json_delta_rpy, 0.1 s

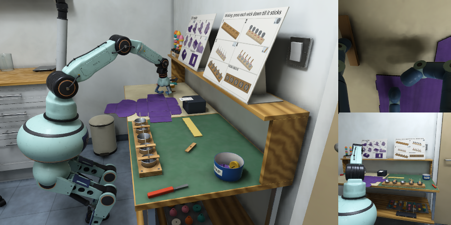R 557 379 2, 13 18 -98, -59 -77 -22, 65, tips 0 -84 146, 16 9 108, -17 9 109. Base. Camera 255 -1170 503, 19 91 -38, 98 -21 -1

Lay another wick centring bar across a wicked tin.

{"arm": {"position": {"x": -10.7, "y": 1.5, "z": -0.2}, "grip": 0.45}}
